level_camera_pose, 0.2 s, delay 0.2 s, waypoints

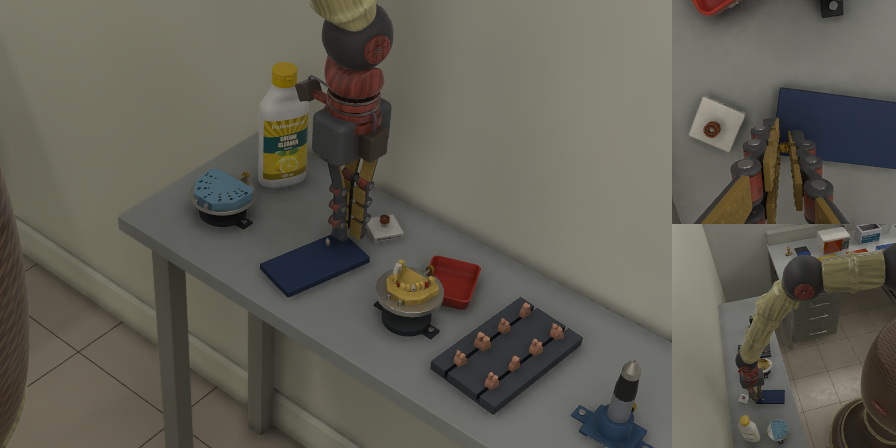R 57 907 1134, 0 100 0, -70 0 -71, 7. Camera 947, 3 63 78, 100 -5 0
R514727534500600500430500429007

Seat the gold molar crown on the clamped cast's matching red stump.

R514725533500600500430500429005
